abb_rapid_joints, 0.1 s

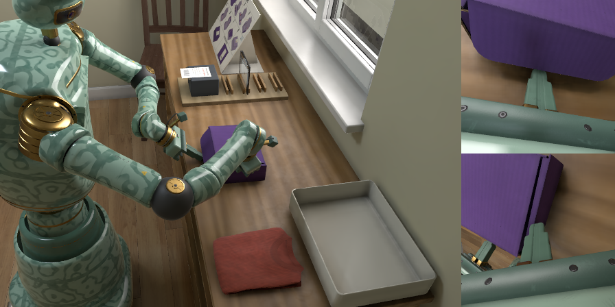R joints 84 38 -78 86 116 -82 44, 576 -129 77, 4 44 -90, 40 -83 -39, 0. L joints 61 19 -91 117 35 -112 125, 478 11 19, 77 -9 -64, -9 -100 3, 0. Torso joints 234. Base. Camera 306 -1047 931, 19 74 -64, 97 -22 4
T_ROB_R: MoveAbsJ [84.0,37.8,-77.7,86.0,116.0,-82.3,43.9], vmax, fine, tool0;
T_ROB_R: g_MoveTo 0.0;
T_ROB_L: MoveAbsJ [61.0,19.5,-90.6,116.5,34.6,-112.4,125.2], vmax, fine, tool0;
T_ROB_L: g_MoveTo 0.0;
Set_torso [234.3];
Set_base [0.0,0.0,0.0];

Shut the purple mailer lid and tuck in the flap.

T_ROB_R: MoveAbsJ [84.2,37.5,-78.0,86.0,115.7,-82.5,44.3], vmax, fine, tool0;
T_ROB_L: MoveAbsJ [61.9,19.5,-89.8,116.6,35.8,-112.3,124.5], vmax, fine, tool0;
T_ROB_L: g_MoveTo 3.0;
Set_base [0.1,0.0,0.0];
